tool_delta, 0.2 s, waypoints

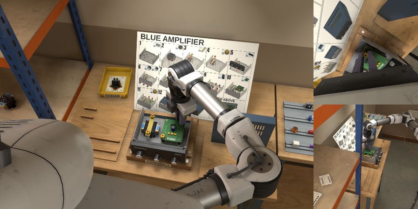R 44 874 649, 0 100 0, 50 0 -86, 14. Base. Camera 961, -3 77 63, 100 4 0

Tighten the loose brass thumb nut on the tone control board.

R499500501500499560494 B500500500
